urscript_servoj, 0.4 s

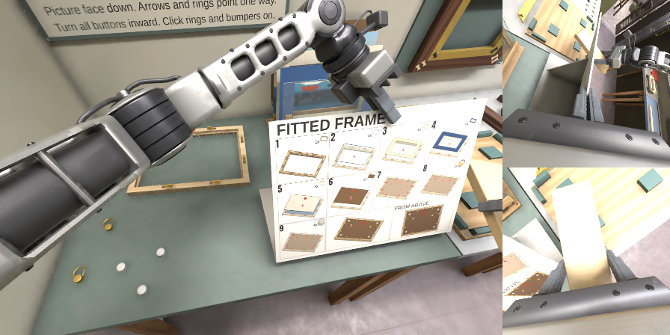R joints 64 96 -89 108 -110 42 32, 392 -497 119, 45 -8 -89, -17 -99 0, 71. L joints 73 -10 -56 54 91 -74 -10, 473 -213 280, -18 -74 -64, -84 -22 50, 3. Torso joints 484. Base. Head 5 50. Camera 117 6 532, 64 6 -77, 9 -100 0
servoj([1.1203, 1.6818, -1.5455, 1.8898, -1.9284, 0.7332, 0.5592]) # right
rq_move(90) # right
servoj([1.2701, -0.1718, -0.9835, 0.9435, 1.5952, -1.2922, -0.1745]) # left
rq_move(249) # left
set_torso([0.484])
set_base([0.000, 0.000, 0.0000])
set_head([0.0871, 0.8715])

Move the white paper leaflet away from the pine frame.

servoj([1.1205, 1.6847, -1.5452, 1.8933, -1.9309, 0.7315, 0.5616]) # right
rq_move(113) # right
servoj([1.2289, -0.1742, -0.9929, 0.9280, 1.5817, -1.2705, -0.2086]) # left
rq_move(248) # left
set_base([0.000, 0.000, 0.0001])
